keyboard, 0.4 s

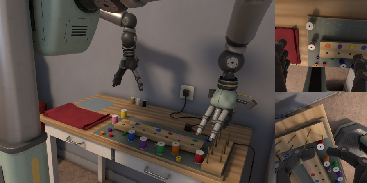R 292 327 683, 0 100 -1, -73 0 -68, 19, tips 0 -20 129, 23 103 129, 0 17 130, -23 103 129. L -39 289 1096, 0 100 0, 85 0 -53, 126, tips 0 76 145, 23 -74 147, 0 -74 147, -23 -74 147. Base. Camera 501, 1 28 96, 100 -3 0

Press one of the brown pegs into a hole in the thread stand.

R> a13 f12 w5 q10 x1
